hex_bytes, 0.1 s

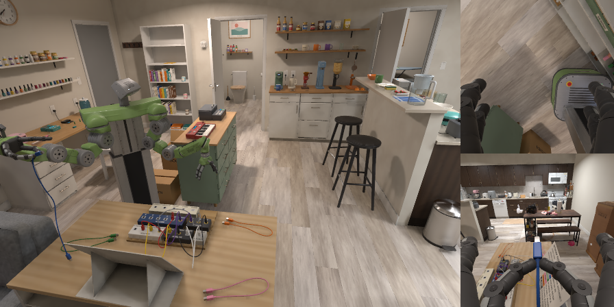R -804 394 924, 97 13 -20, -20 0 -98, 126, tips 18 -84 143, 18 82 143, -18 9 145, -18 -9 145. L -204 921 1614, 0 100 0, -80 0 -60, 126, tips 18 74 147, 18 -74 147, -18 -74 147, -18 74 147. Base. Camera 1775, -2 43 90, 100 4 0

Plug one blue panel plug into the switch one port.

7077978948077EB789000800800800800800800800800800800800800800800800800800800000800800800800800800800800800800800800800800800
